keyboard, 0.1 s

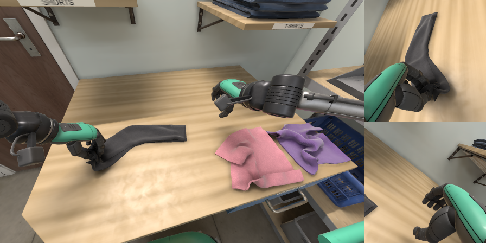R 134 298 354, -7 95 30, -23 -31 92, 52, tips 15 13 124, 21 80 125, 4 80 125, -13 80 122, -28 83 110. L -258 391 212, -10 99 -11, -66 -15 -74, 1, tips 17 -44 122, 23 -60 125, 4 -60 125, -13 -54 122, -28 -56 109. Base. Head -12 36. Camera 1232, 3 73 68, 100 -4 0

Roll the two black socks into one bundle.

R> x1 L> d3 r3 w3 k2 j2 x1
